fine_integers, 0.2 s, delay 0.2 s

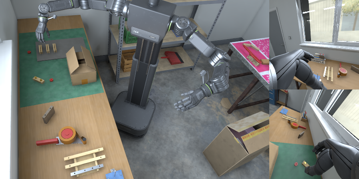R 305 -654 354, -1 17 -99, 100 7 0, 48, tips 13 9 105, 17 69 105, 4 70 105, -11 71 102, -23 72 92. L 580 334 544, 3 -68 -74, -97 17 -20, 81, tips 12 11 103, 18 -89 104, 3 -90 106, -11 -90 102, -23 -88 86. Base. Camera 1281 253 1336, -64 -14 -76, -35 93 12
30463,-65403,35418,-20525,-22033,-1783,4788,1282,914,10466,1737,6934,10540,379,6991,10532,-1065,7053,10214,-2330,7213,9163,58002,33436,54393,15907,-20433,8250,8060,1234,1096,10300,1805,-8878,10432,319,-8997,10570,-1079,-8993,10228,-2315,-8783,8572,0,0,0

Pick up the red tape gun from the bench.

30703,-65613,35236,-20503,-22014,-1790,4819,1294,888,10468,1733,6951,10540,379,7007,10535,-1070,7059,10211,-2338,7250,9150,58257,33204,54341,15929,-20432,8208,8060,1239,1100,10297,1798,-8896,10472,323,-9011,10569,-1075,-9007,10224,-2311,-8798,8573,4624,-1256,1576
